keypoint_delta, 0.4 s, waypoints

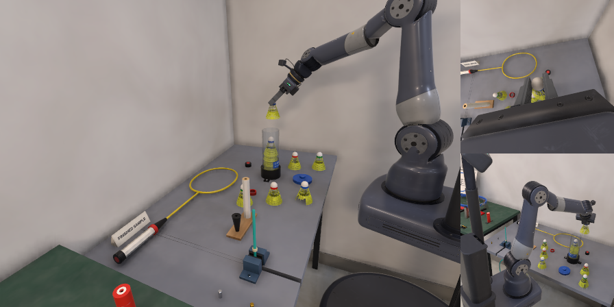R 168 197 1085, -66 72 22, 31 -1 95, 24. Base. Camera 526, -2 36 93, 100 6 0

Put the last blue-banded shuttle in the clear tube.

R486517457499500497494501489 B500500500
